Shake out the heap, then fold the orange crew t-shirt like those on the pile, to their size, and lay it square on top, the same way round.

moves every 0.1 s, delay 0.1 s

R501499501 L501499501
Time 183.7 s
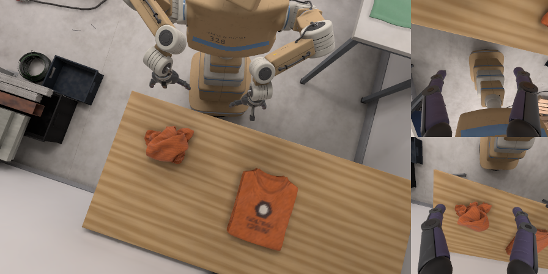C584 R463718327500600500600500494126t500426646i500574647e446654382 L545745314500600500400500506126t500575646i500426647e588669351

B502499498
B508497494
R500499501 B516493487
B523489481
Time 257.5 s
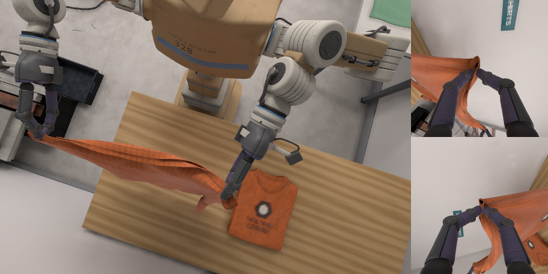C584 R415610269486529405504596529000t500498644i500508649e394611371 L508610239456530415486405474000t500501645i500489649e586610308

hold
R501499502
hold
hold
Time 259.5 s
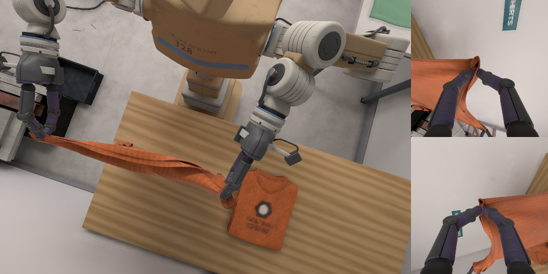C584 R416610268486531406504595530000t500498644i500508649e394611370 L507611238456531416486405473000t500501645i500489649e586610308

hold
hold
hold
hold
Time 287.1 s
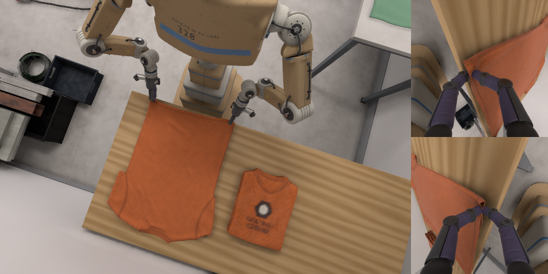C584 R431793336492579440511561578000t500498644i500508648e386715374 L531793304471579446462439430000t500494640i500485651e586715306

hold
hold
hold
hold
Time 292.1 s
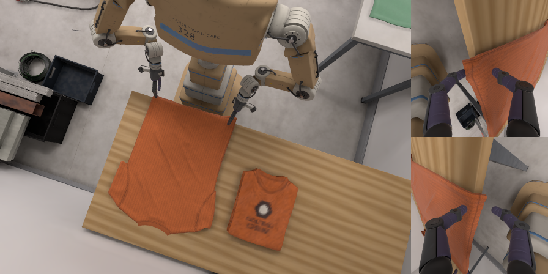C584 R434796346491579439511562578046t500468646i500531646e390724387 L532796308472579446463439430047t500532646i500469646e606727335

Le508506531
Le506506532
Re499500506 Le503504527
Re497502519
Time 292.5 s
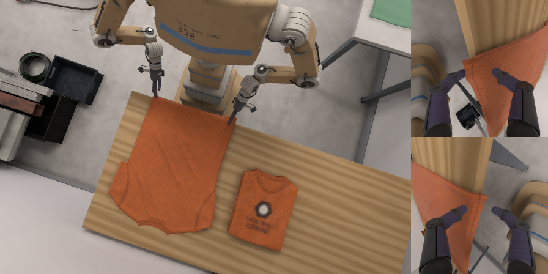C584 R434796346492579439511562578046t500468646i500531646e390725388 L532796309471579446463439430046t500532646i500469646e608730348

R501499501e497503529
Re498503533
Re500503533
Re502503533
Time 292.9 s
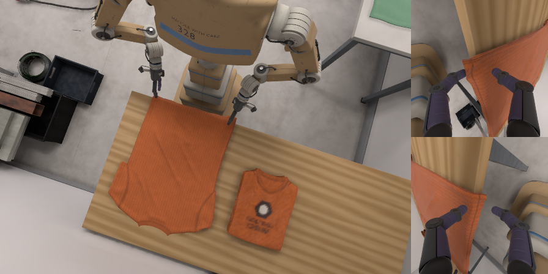C584 R434796346491579439511561578046t500468646i500531646e390726401 L532796309471579446463439430046t500532646i500469646e608730349

Re505503532
Re507503531
Re509503531
Re512503530
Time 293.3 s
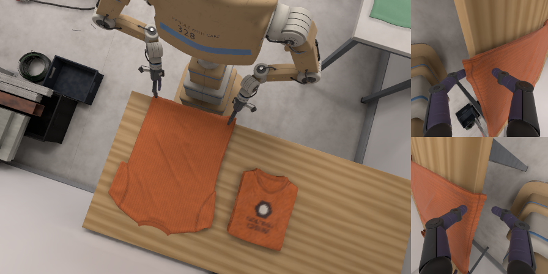C584 R434796346491579439511561578046t500468646i500531646e393727414 L532796309471579446463439430046t500532646i500469646e608730349

Re514503529
Re517503529
Re519502528
Re521502527
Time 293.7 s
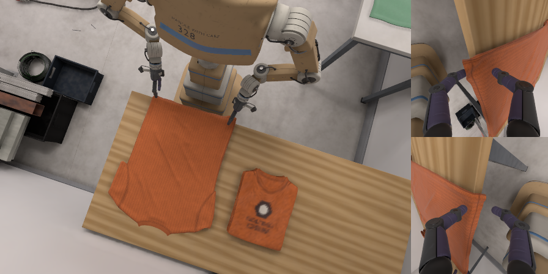C584 R434796346491579439511561578046t500468646i500531646e400729426 L532796309471579446463439430046t500532646i500469646e608730349

R500497504 L503497503
R499495508 L505496507
R499494511500500500500 L506495510
R500495511 L507495511
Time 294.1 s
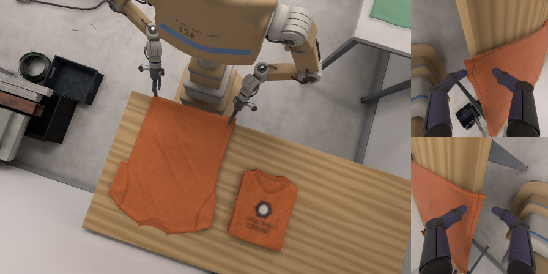C584 R434795348492579439511562578046t500468646i500531646e402728432 L534795310471579446463439430046t500532646i500469646e610729350

R500495511 L507496511
R500494511 L507496510
R498491503505500500500 L505492504504500498500
R496487495510500499500 L503487498509499495500
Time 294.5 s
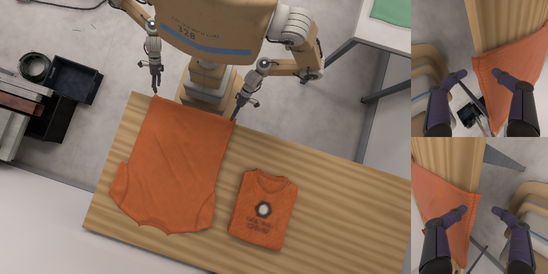C584 R434793353492579440511561579046t500468646i500531646e401726434 L536793315471579447463439430046t500532646i500469646e612728352

R496485489513500498500 L501485494512500494500
R496484487514500498500e496505482 L499484494512500494500e503496487
R501485486511499498500e514510496 L491484495510501496500e496505515
R500488491508500498500e537514513 L494487497507501497500e487515550
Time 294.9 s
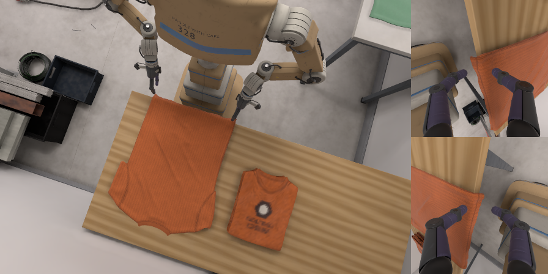C584 R432787348494589455512545588046t500468646i500531646e402729429 L536787312478589460458454421046t500532646i500469646e611728350

R497491496507500499500e553516518 L506491498505500496500e477517564
R496492498506500500500e559515510 L509493498505499496500e468515556
R495495499506501500500e555513503 L507496497505499496500e465513542
R495498500e529506499 L505498497e480506519
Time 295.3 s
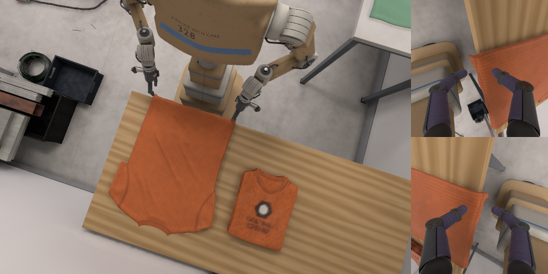C584 R432784346496593464513536592046t500468646i500531646e426735433 L537784312483593468456464418046t500532646i500469646e598735374

R497499500501500500500e508502499 Le495501504
Re499500500
Re498500500
hold
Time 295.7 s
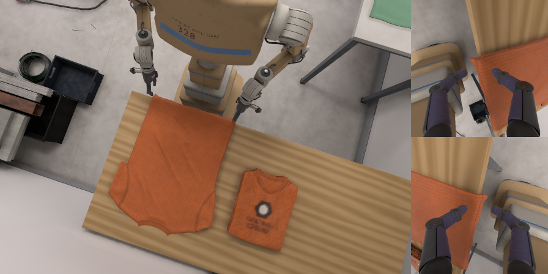C584 R431784346496594466513534593046t500468646i500531646e428736433 L538784311484594470456466417046t500532646i500469646e597735375

hold
R492493486500507498500t500497500i500503500 L498493485501492502500t500503500i500497500
R485486473499515496500t500493500i500507500 L496487469502485504500t500506500i500494500
R483484468499518495500t500494500 L495484464503483505500
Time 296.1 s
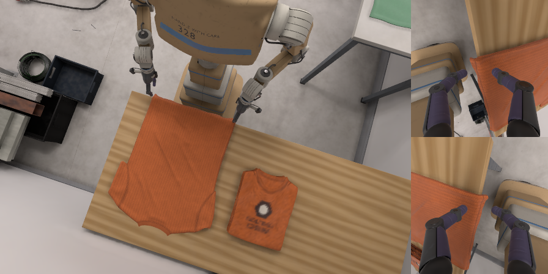C584 R429782342495594466520534592049t500467646i500532646e432738427 L538782307484594469463465414049t500533646i500468646e589738374

R482484467499518495500 L495484463503482505500
R482483467499518494500 L496484463502482505500
R482483468499518495500 L496484463502482505500
R483484469499517495500 L496484464502482505500
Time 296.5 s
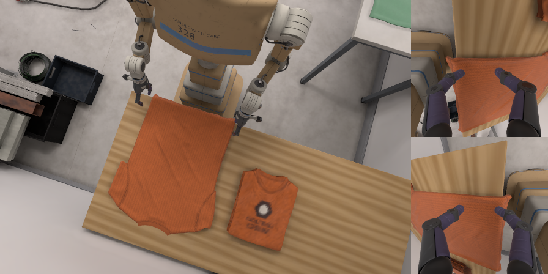C584 R421776328494594466547532582059t500462646i500537646e433742409 L535776291485594469489467406058t500538646i500463646e576742362

R482483468499518495500 L496483464502482505500e486499460
R482483468499518495500 L496483465502482505500
R483482469498518495500 L496482465502482505500
R487480475498517495500 L496479471502483505500
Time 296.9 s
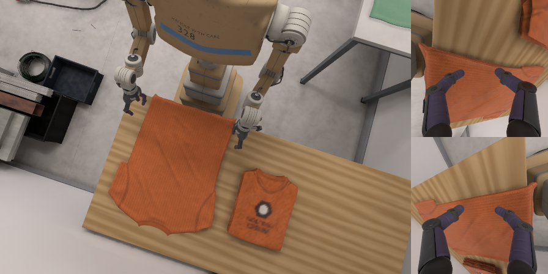C584 R413769314493594467569528567059t500462646i500538646e428741392 L533769275486594469517471406058t500538646i500463646e570741346

R492476480497516495500 L495476479501484506500
R494474482497516495500 L495474482500484506500
R494474483497516495500 L495474482501484506500
R493474482497516495500 L495474482501484506500
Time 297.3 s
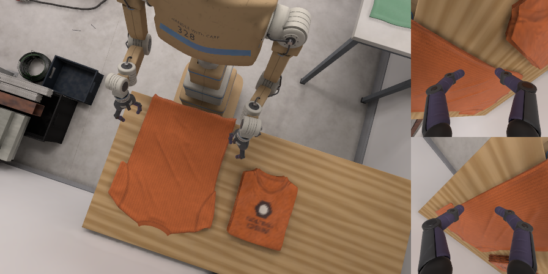C584 R409759305492594466585525547059t500462646i500538646e424738381 L531759265486593467542476413058t500538646i500463646e567737334

R493474482497516494500 L495474482501484506500
R493474482497516494500 L495475482501484506500
R494474482497517494500 L495474481501483506500
R494474482498516495500 L495474482501484506500
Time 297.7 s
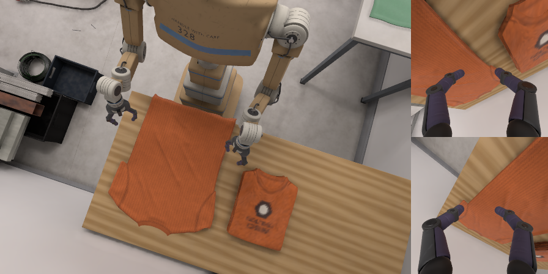C584 R406749296491593464596518523059t500462646i500538646e419733370 L529749257486593465564482425058t500538646i500463646e564732323

R494474483498516495500 L495474482501484506500
R493473482497516495500 L494473482501484506500
R493474482497516495500 L495474482501484506500
R494473482497516494500 L495473482500484506500
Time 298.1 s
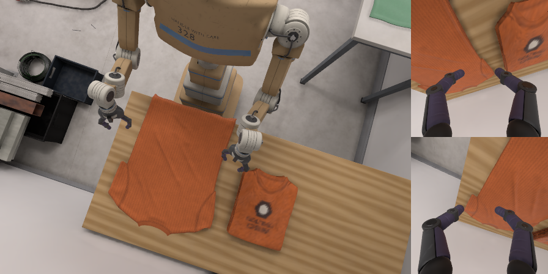C584 R403738288489592463599511499059t500462646i500538646e416725360 L526738248486592464581490443058t500538646i500463646e560725313

R494474482497516494500 L495474482500484506500
R494474483497516495500 L495474482501484506500
R494475484497515495500 L495475483501485506500
R496484490497510497500 L497484490500490504500
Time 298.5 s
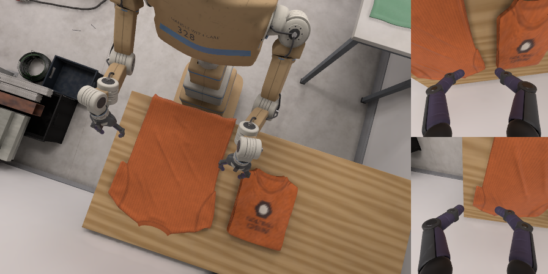C584 R400728280488592462597502475059t500462646i500538646e413716352 L524728240487592462593498464058t500538646i500463646e557716305

hold
R501497502
R501498502500500500500 L501498502
hold
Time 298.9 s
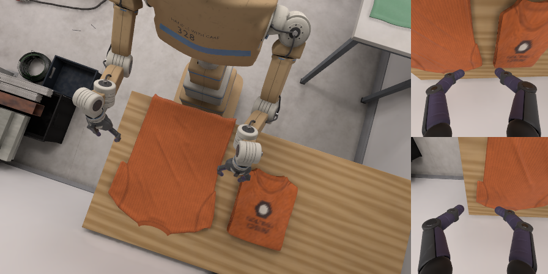C584 R399725278487591461595500469059t500462646i500538646e413715351 L523725238487591461595500469058t500538646i500463646e557715304

hold
hold
B505500500
B513500500
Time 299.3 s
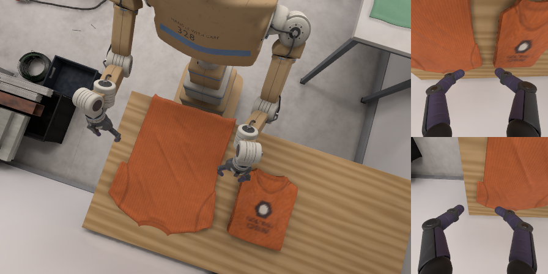C584 R399725278488592462595500469059t500462646i500538646e413715350 L523725238487591461595500469058t500538646i500463646e556715304

B521499500
B528499499
B533499499
B535499499
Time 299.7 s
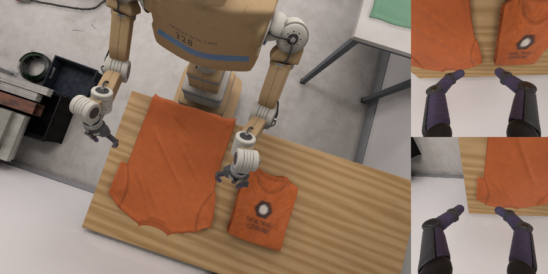C584 R396726268488592462595500469059t500462646i500538646e409715340 L520726228487591461595500469058t500538646i500463646e552715293

B536499499
B533499500
B528499500
B520500500
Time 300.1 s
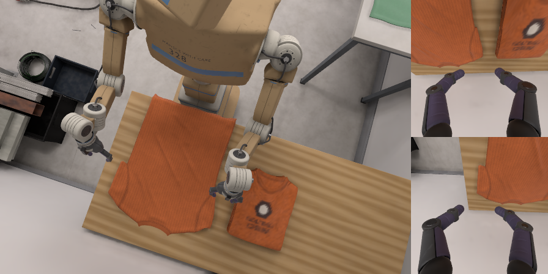C584 R391726255488592462595500469059t500462646i500538646e404715327 L515726214487591461595500469058t500538646i500463646e548715280

B512500500
hold
hold
hold
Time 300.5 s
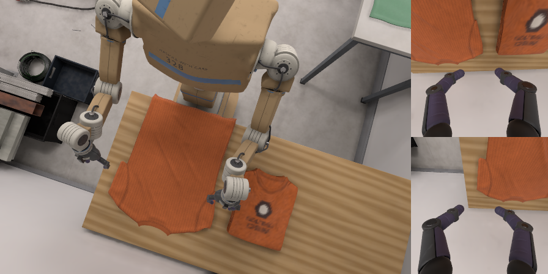C584 R389725251487591462595500469059t500462646i500538646e403715324 L513725211487591461595500469058t500538646i500463646e547715277

hold
hold
R500500501 L500500501
R501504502e504506499 L501504502e495506502
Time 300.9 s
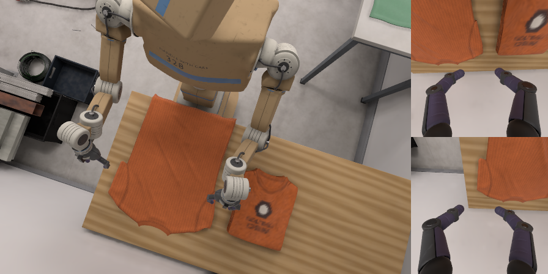C584 R389726251487592462595500469059t500462646i500538646e403715324 L513726211487591461595500469058t500538646i500463646e547715277

R501510502e507513498 L501510502e493514503
R501516501e507519497 L500516502e493519502
R500520501e506522498 L500520501e494522502
R500525501e506525500 L500526501e494525504
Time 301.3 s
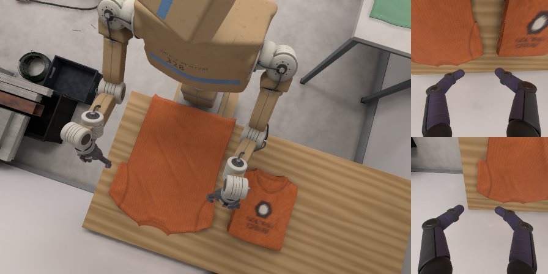C584 R389731252487592462595500469059t500462646i500538646e406723324 L513731211487591461595500469058t500538646i500463646e545723279

R500524501e505523500 L500524501e495524503
R500521502e503521499 L501520501e496521501
R501520502e503521498 L501520502e496521500
R501519501e503520498 L501520502e496521500
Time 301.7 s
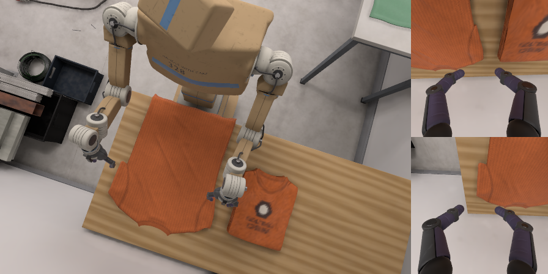C584 R389742252487592462595500469059t500462646i500538646e408734324 L514742211487591461595500469058t500538646i500463646e543733280

R501518501e502519497 L500519501e497520499
R500518501e502519497 L500518501e497519499
R500520501e502520498 L501519501e497520500
R500520501e502520498 L501520501e497521500
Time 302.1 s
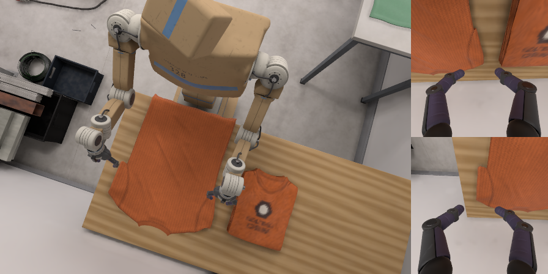C584 R389751251488592462595500469059t500462646i500538646e409743324 L513751211487591461595500469058t500538646i500463646e543743281

R501519502e502520498 L500520501e497520499
R501518502e501520498 L500519501e497520499
R500519501e501520497 L501518501e496520499
R500519501e502520497 L501518502e496520499
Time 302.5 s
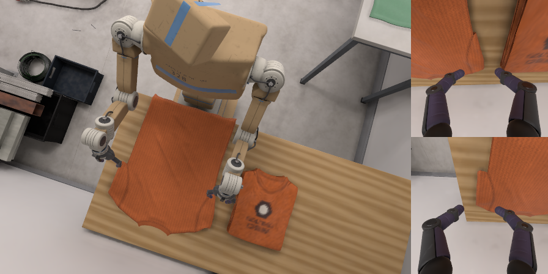C584 R389760252487591462595500469059t500462646i500538646e409752324 L514760211487591461595500469058t500538646i500463646e541752281

R501519501e502520497 L500519502e497520499
R501519501e499520498 L500519501e497520499
R500516501e495518498 L500515501e496518497
R500511501e494515497 L500510501e496514496
